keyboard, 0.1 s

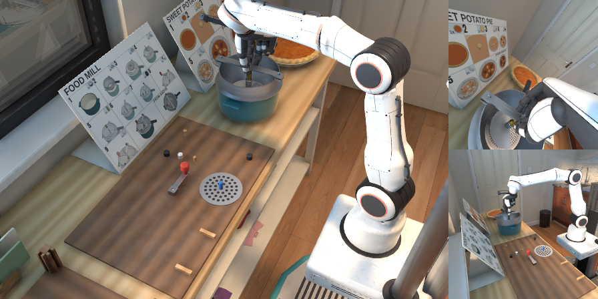R 75 823 1230, 1 100 2, 48 -2 88, 18, tips 22 46 176, 34 85 178, 9 86 177, -14 61 79, -31 59 72. Camera 999, -1 70 71, 100 1 0

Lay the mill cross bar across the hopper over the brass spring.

> f1 w1 x15
